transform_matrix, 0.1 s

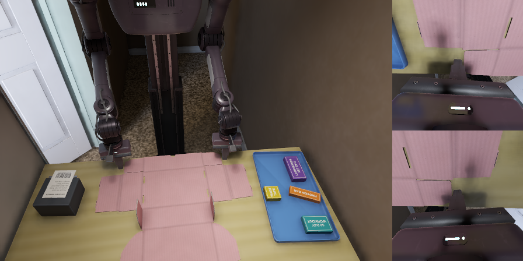R 282 -200 12, 0 -1 -100, 11 -99 1, 0. L 279 230 12, 0 0 -100, -9 -100 0, 0. Base. Camera 954 27 824, -72 9 -69, 11 99 1
right matrix: 0.994 0.113 0.000 0.282 0.113 -0.994 -0.005 -0.200 -0.001 0.005 -1.000 0.012; gripper: 0.000
left matrix: 0.996 -0.093 0.002 0.279 -0.093 -0.996 0.002 0.230 0.001 -0.002 -1.000 0.012; gripper: 0.000
base: 0.000 0.000 0.000

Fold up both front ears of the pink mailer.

right matrix: 0.993 0.114 -0.001 0.282 0.114 -0.993 -0.002 -0.193 -0.001 0.002 -1.000 0.011
left matrix: 0.996 -0.094 0.001 0.278 -0.094 -0.996 0.000 0.222 0.001 -0.001 -1.000 0.011
